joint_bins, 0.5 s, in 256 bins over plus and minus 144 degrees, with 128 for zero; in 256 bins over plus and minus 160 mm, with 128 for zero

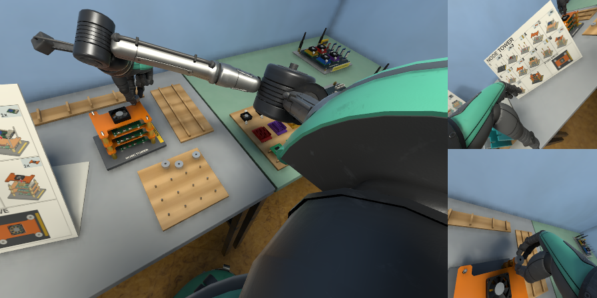R joints 64 42 -56 102 28 -106 87, 564 -239 120, 2 -1 -100, 67 -74 2, 15, tips 14 32 124, 24 62 125, 6 62 125, -10 43 56, -22 42 51. L joints 59 116 -50 127 116 -48 -17, 383 371 213, 0 0 -100, -88 48 0, 96, tips 15 12 123, 21 -106 124, 4 -106 125, -13 -107 122, -28 -104 102. Torso joints 237. Base. Head -46 46. Camera 112 -58 483, 38 -50 -78, -71 -70 9

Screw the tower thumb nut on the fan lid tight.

126 137 129 134 136 145 109 47 126 119 130 128 131 129 128 130 129 128 128 128 128 128 128 128 128 128 128 128 128 128 255 128 128 128 128 128 128 128 128 128 128 128 128 128 128 128 128 128 128 128 128 128
